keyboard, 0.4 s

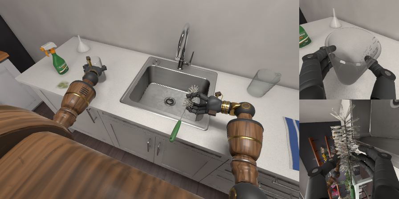R 201 583 460, -86 26 44, 24 97 -11, 47, tips 0 -33 145, 23 31 147, 0 32 147, -23 32 147. L -349 624 766, -20 41 89, 98 0 22, 77, tips 0 50 145, 23 -41 146, 0 -44 146, -23 -44 146. Camera 724, 0 78 63, 100 0 0

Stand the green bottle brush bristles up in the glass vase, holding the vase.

R> r4 s1 i2 l1 x15 L> d1 r12 s2 x15 thumb 0 -4 -1 index 0 3 0 middle 0 4 0 ring 0 3 1
